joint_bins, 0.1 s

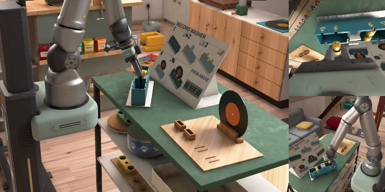R joints -10 16 23 139 114 -31 -58, 398 118 893, 36 -22 -91, 52 85 0, 25. Torso joints 495. Base. Camera -353 -1351 1555, 42 80 -43, 89 -46 2

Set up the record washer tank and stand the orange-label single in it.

128 128 128 128 128 128 127 0 128 128 128 128
